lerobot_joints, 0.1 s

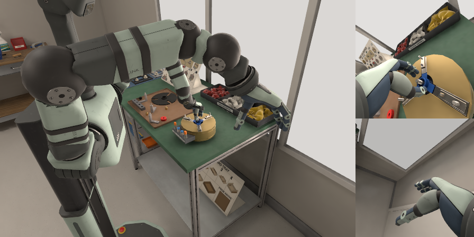R joints 168 24 26 92 45 -36 -29, 525 -250 458, 0 0 -100, 100 0 0, 81, tips 13 -10 103, 18 89 104, 3 89 105, -11 90 102. L joints 131 1 -4 122 29 15 61, 459 349 104, 8 1 -100, -49 -87 -5, 36, tips 13 -15 104, 19 -63 105, 6 -64 105, -8 -34 55. Torso joints 797. Base. Camera 336 -665 762, 1 84 -54, 100 -6 -7
{"right_j1.pos": 168.3, "right_j2.pos": 24.1, "right_j3.pos": 26.0, "right_j4.pos": 91.8, "right_j5.pos": 44.7, "right_j6.pos": -35.7, "right_j7.pos": -29.1, "right_grip.pos": 100, "right_thumb_x.pos": 12.5, "right_thumb_y.pos": -10.3, "right_thumb_z.pos": 103.3, "right_index_x.pos": 17.8, "right_index_y.pos": 89.0, "right_index_z.pos": 104.3, "right_middle_x.pos": 3.3, "right_middle_y.pos": 89.5, "right_middle_z.pos": 105.3, "right_ring_x.pos": -10.5, "right_ring_y.pos": 89.9, "right_ring_z.pos": 102.2, "left_j1.pos": 130.9, "left_j2.pos": 0.6, "left_j3.pos": -4.2, "left_j4.pos": 121.8, "left_j5.pos": 29.1, "left_j6.pos": 15.1, "left_j7.pos": 60.8, "left_grip.pos": 45, "left_thumb_x.pos": 12.6, "left_thumb_y.pos": -14.7, "left_thumb_z.pos": 104.4, "left_index_x.pos": 19.4, "left_index_y.pos": -63.1, "left_index_z.pos": 105.2, "left_middle_x.pos": 5.8, "left_middle_y.pos": -63.6, "left_middle_z.pos": 104.9, "left_ring_x.pos": -8.1, "left_ring_y.pos": -34.0, "left_ring_z.pos": 55.1, "t1.pos": 796.6, "forward.pos": 0.0, "left.pos": 0.0, "turn_left.pos": 0.0}

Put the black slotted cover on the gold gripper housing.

{"right_j1.pos": 168.3, "right_j2.pos": 24.1, "right_j3.pos": 26.0, "right_j4.pos": 91.9, "right_j5.pos": 44.7, "right_j6.pos": -35.7, "right_j7.pos": -29.1, "right_grip.pos": 100, "right_thumb_x.pos": 12.5, "right_thumb_y.pos": -10.2, "right_thumb_z.pos": 103.3, "right_index_x.pos": 17.8, "right_index_y.pos": 89.0, "right_index_z.pos": 104.3, "right_middle_x.pos": 3.3, "right_middle_y.pos": 89.5, "right_middle_z.pos": 105.3, "right_ring_x.pos": -10.6, "right_ring_y.pos": 89.9, "right_ring_z.pos": 102.2, "left_j1.pos": 135.3, "left_j2.pos": 1.0, "left_j3.pos": -4.8, "left_j4.pos": 123.5, "left_j5.pos": 28.5, "left_j6.pos": 13.3, "left_j7.pos": 58.6, "left_grip.pos": 45, "left_thumb_x.pos": 12.6, "left_thumb_y.pos": -14.8, "left_thumb_z.pos": 104.4, "left_index_x.pos": 19.4, "left_index_y.pos": -63.1, "left_index_z.pos": 105.1, "left_middle_x.pos": 5.8, "left_middle_y.pos": -63.2, "left_middle_z.pos": 104.9, "left_ring_x.pos": -8.1, "left_ring_y.pos": -33.5, "left_ring_z.pos": 54.9, "t1.pos": 796.6, "forward.pos": 0.0, "left.pos": 0.0, "turn_left.pos": 0.0}
